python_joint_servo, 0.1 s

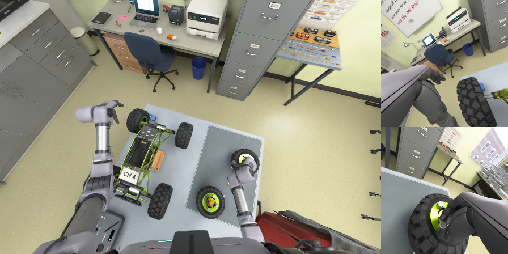R joints -24 3 88 -37 -47 76, 288 -367 861, 0 0 -100, 61 -80 0, 18, tips 15 30 125, 22 65 126, 5 62 125, -11 40 66, -27 38 59. L joints 21 22 82 23 -67 -3, 593 424 1073, 0 0 -100, -100 0 0, 96, tips 15 12 123, 26 -105 124, 5 -106 125, -16 -106 122, -40 -102 103. Torso joints 686. Base. Camera 216 -2 1773, 36 -1 -93, -4 -100 0
right.servo_j([-0.413, 0.058, 1.533, -0.647, -0.826, 1.332])
right.gripper.move(0.018)
right.move_thumb(0.015, 0.030, 0.125)
right.move_index(0.022, 0.065, 0.126)
right.move_middle(0.005, 0.062, 0.125)
right.move_ring(-0.011, 0.040, 0.066)
right.move_little(-0.027, 0.038, 0.059)
left.servo_j([0.375, 0.378, 1.434, 0.396, -1.174, -0.054])
left.gripper.move(0.096)
left.move_thumb(0.015, 0.012, 0.123)
left.move_index(0.026, -0.105, 0.124)
left.move_middle(0.005, -0.106, 0.125)
left.move_ring(-0.016, -0.106, 0.122)
left.move_little(-0.040, -0.102, 0.103)
torso.move(0.686)
base.move(0.000, 0.000, 0.000)

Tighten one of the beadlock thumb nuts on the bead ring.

right.servo_j([-0.415, 0.062, 1.524, -0.644, -0.812, 1.327])
right.gripper.move(0.010)
right.move_thumb(0.015, 0.033, 0.124)
right.move_index(0.021, 0.058, 0.126)
right.move_middle(0.005, 0.058, 0.126)
right.move_ring(-0.011, 0.040, 0.065)
